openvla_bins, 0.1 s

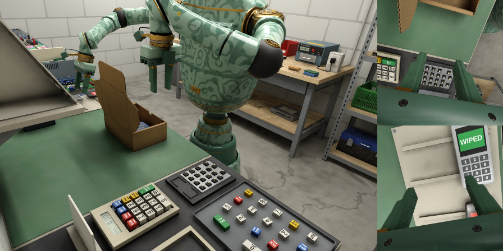R -481 -167 1150, -26 93 27, -68 -38 63, 70. L -82 -116 764, -6 88 48, 75 -27 60, 40. Base. Camera 504, 5 -88 -47

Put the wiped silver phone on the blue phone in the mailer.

110 127 134 128 128 128 163 128 128 128 128 128 128 92 128 128 128
